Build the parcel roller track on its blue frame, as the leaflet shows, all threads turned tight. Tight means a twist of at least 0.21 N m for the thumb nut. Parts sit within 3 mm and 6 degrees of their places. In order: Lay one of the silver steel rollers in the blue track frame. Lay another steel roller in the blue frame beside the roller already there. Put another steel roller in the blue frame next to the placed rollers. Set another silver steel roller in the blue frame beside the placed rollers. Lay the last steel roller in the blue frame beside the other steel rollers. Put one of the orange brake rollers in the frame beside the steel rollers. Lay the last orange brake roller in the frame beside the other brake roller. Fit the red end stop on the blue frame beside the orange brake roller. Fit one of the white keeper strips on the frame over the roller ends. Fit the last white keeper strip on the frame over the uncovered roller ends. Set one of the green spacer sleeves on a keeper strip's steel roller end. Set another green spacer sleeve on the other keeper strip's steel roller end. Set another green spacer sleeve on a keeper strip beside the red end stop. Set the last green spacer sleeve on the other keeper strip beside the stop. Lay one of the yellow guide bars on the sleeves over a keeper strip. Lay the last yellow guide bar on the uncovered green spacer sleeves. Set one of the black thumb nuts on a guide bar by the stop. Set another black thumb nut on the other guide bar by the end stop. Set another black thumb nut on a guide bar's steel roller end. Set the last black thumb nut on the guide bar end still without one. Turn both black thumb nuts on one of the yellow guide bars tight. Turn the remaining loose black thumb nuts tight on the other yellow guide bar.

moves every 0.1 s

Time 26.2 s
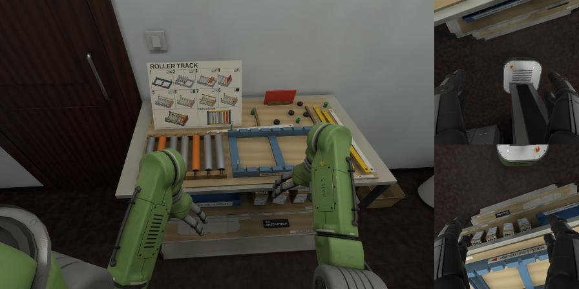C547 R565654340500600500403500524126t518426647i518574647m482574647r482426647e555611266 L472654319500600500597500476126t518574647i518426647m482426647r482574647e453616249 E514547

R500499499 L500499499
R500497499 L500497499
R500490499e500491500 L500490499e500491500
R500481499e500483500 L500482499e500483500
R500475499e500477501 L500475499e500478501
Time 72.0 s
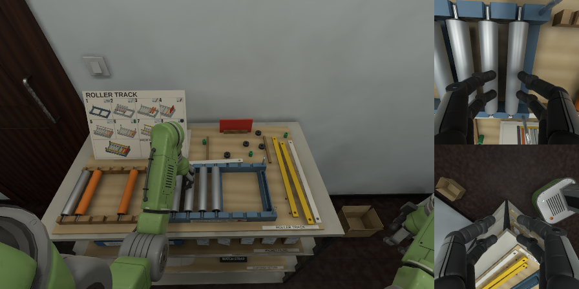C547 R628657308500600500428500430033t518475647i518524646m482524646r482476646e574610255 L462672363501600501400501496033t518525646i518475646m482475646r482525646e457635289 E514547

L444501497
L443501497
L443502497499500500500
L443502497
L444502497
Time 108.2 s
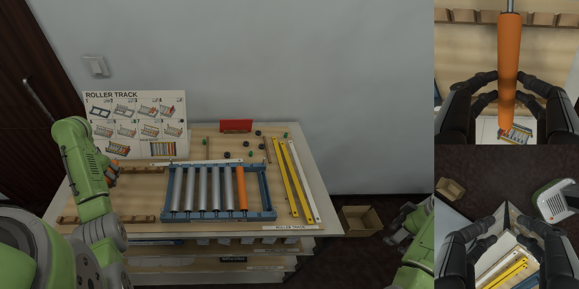C547 R628657308500600500428500430033t518475647i518524646m482524646r482476646e574610255 L402666362499600501400499497024t518521646i518481646m482480645r482521646e435628296 E514547

L555488500
L556487500
L556487500
L556487500
L555488500
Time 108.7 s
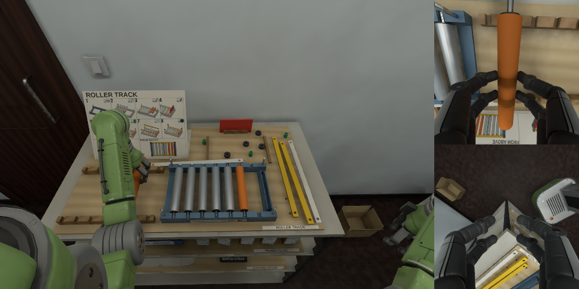C547 R628657308500600500428500430033t518475647i518524646m482524646r482476646e574610255 L428661362499600500400499497024t518521646i518481646m482480645r482521646e447626292 E514547

L555488500
L555489500
L555494500
L555500500
L555505500
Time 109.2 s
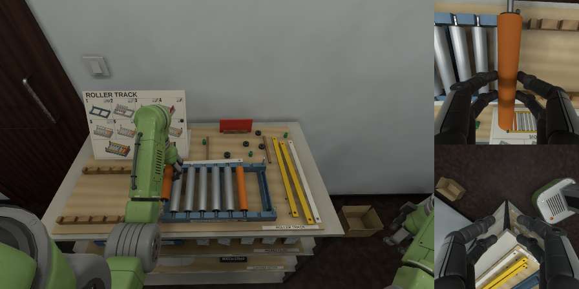C547 R628657308500600500428500430033t518475647i518524646m482524646r482476646e574610255 L457657363499600500400499497024t518521646i518481646m482480645r482521646e456623291 E514547

L555507500
L554507500
L554507500
L554507500
L554507500
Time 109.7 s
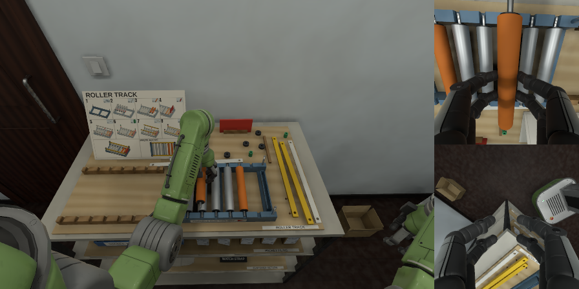C547 R628657307500600500428500430033t518475647i518524646m482524646r482476646e574610255 L489662363499600500400499497024t518521646i518481646m482480645r482521646e467627295 E514547

L554507500
L554507500
L554507500
L554507500
L552508500
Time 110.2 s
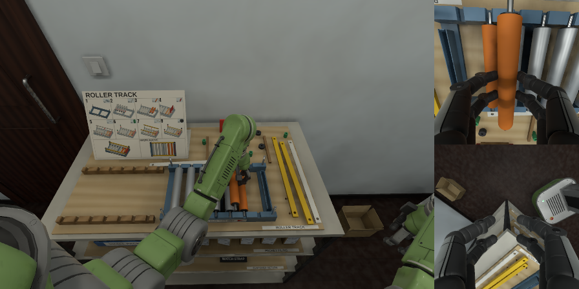C547 R628657307500600500428500430033t518475647i518524646m482524646r482476646e573610255 L518667364499600500400499497024t518521646i518481646m482480645r482521646e481628300 E514547

L548509500
L538510500
L525511500
L512509500
L503503500
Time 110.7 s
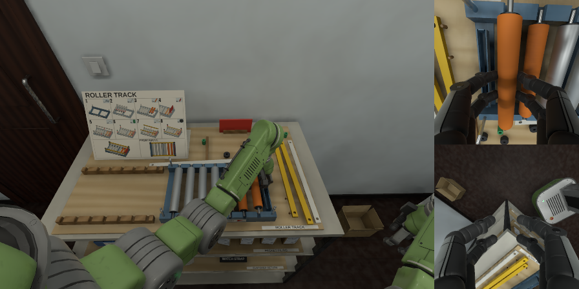C547 R627657307500600500428500430033t518475647i518524646m482524646r482476646e573610255 L535673364499600500400499497024t518521646i518481646m482480645r482521646e490625303 E514547

hold
L498498500
hold
hold
hold
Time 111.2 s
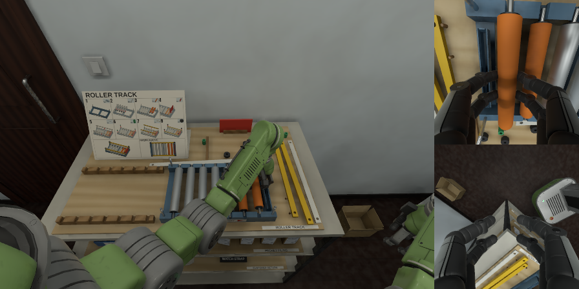C547 R628657307500600500428500430033t518475647i518524646m482524646r482476646e573610255 L536674364500600500400500497024t518521646i518481646m482480645r482521646e490625303 E514547

hold
hold
hold
L498505499
L497510499
L497511499500499500500
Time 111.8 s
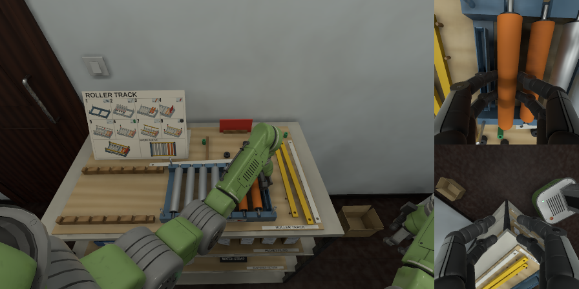C547 R628657307500600500428500430033t518475647i518524646m482524646r482476646e573610255 L535676364500600500400500497024t518521646i518481646m482480645r482521646e489626303 E514547

L498508500
L499507499
L499506499
L498504499
hold
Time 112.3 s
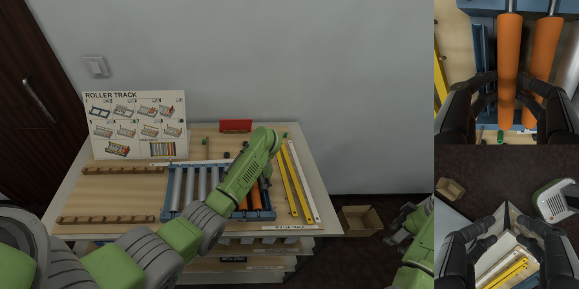C547 R628657308500600500428500430033t518475647i518524646m482524646r482476646e573610255 L536679365499600501400499497024t518521646i518481646m482480645r482521646e489627303 E514547

L497502498
hold
hold
hold
hold
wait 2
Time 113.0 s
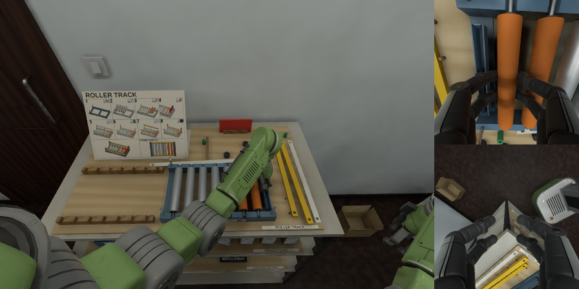C547 R627657308500600500428500430033t518475647i518524646m482524646r482476646e573610255 L536680364499600501400499497024t518521646i518481646m482480645r482521646e489627303 E514547

L498498499500500500500
hold
hold
hold
L499500499t500470485i500541476m500540477r500458476
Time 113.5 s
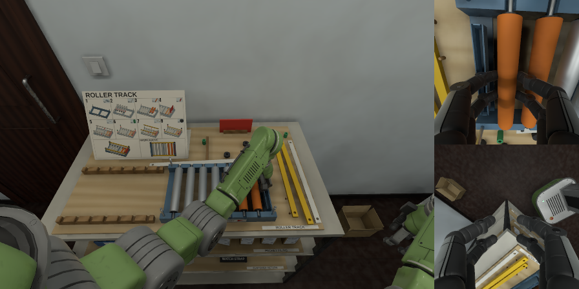C547 R628657307500600500428500430033t518475647i518524646m482524646r482476646e573610255 L536679364499600501400499497024t518521646i518481646m482480645r482521646e490627303 E514547

Lt500486494i500520492m500520492r500479492
Lt500501500i500500501m500501500r500500501
Lt500501500i500499500m500499500r500501500
L498499499t500501500i500499500m500499500r500501500
L497493499500500499500
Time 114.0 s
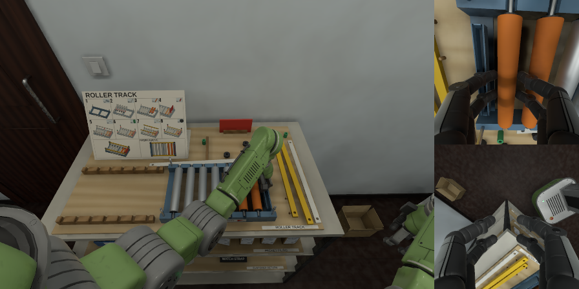C547 R628657307500600500428500430033t518475647i518524646m482524646r482476646e573610255 L536679364499600501400499497029t518523646i518478647m482478646r482523647e490626303 E514547

L496484499
L497481499500500499500r500501500
L499484499i500498500m500498500r500502500
L499490499t500501501i500497500
hold
